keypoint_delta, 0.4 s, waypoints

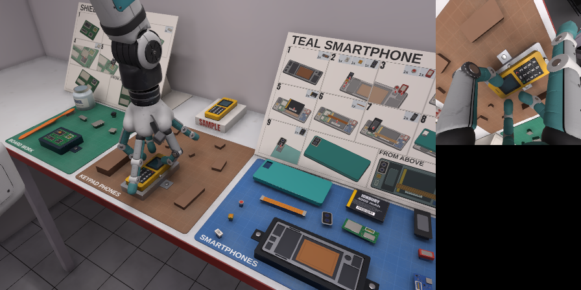R -147 432 553, 0 100 0, -85 0 52, 38, tips 0 -28 132, 109 -35 133, 15 22 132, -16 22 132, -108 -35 134. Camera 472, -1 58 81, 100 1 0

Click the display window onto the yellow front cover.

R498465497522501487479501514t500488509i504499496m508511511r492511511l495499495
